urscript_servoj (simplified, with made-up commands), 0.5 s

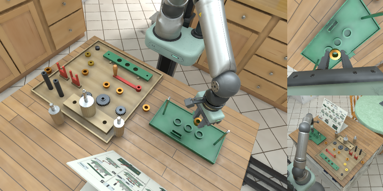R joints -26 40 20 86 -16 57 91, 487 374 99, 0 -1 -100, -64 -77 1, 30. Torso joints 536. Base. Camera 924 331 718, -54 -25 -81, -54 84 10
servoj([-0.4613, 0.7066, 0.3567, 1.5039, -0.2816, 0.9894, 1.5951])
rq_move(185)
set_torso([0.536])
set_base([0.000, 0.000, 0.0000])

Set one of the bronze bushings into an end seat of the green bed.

servoj([-0.5141, 0.8185, 0.3511, 1.4290, -0.3193, 0.9521, 1.6475])
rq_move(254)
